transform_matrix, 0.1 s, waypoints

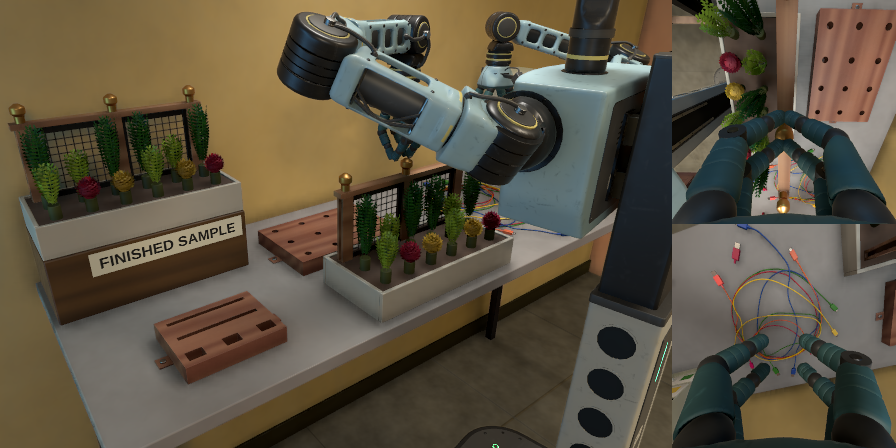R 362 -320 249, -1 1 -100, 42 91 0, 30, tips 19 -23 131, 19 23 131, -19 23 131, -19 -24 131. L 345 84 256, 0 1 -100, 99 -17 0, 0, tips 18 6 131, 19 -5 131, -19 -6 131, -19 5 131. Base. Camera -248 900 552, 63 -66 -41, -73 -69 0
right matrix: -0.909 0.417 -0.005 0.362 0.417 0.909 0.006 -0.320 0.008 0.003 -1.000 0.249; gripper: 0.030; thumb: 0.019 -0.023 0.131; index: 0.019 0.023 0.131; middle: -0.019 0.023 0.131; ring: -0.019 -0.024 0.131
left matrix: 0.166 0.986 -0.003 0.345 0.986 -0.166 0.005 0.084 0.005 -0.004 -1.000 0.256; gripper: 0.000; thumb: 0.018 0.006 0.131; index: 0.019 -0.005 0.131; middle: -0.019 -0.006 0.131; ring: -0.019 0.005 0.131
base: 0.000 0.000 0.000

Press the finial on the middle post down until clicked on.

right matrix: -0.909 0.417 0.001 0.362 0.417 0.909 -0.001 -0.320 -0.001 -0.001 -1.000 0.249; middle: -0.019 0.022 0.131
left matrix: 0.166 0.986 0.004 0.346 0.986 -0.166 0.000 0.084 0.001 0.004 -1.000 0.253; thumb: 0.018 -0.007 0.125; index: 0.019 0.014 0.120; middle: -0.019 0.014 0.120; ring: -0.019 -0.016 0.120
base: 0.000 0.001 0.000
